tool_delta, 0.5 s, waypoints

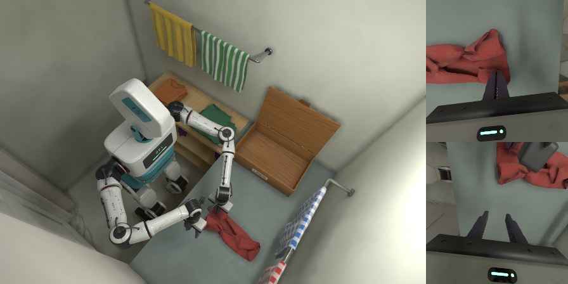R -42 1335 265, -3 98 -19, 79 -9 -60, 50. L 93 1456 406, -6 100 -7, -80 -1 60, 3. Base. Camera 2303, 4 86 51, 100 -5 0

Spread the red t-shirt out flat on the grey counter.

R500500500 L452505459500500500499 B500500500
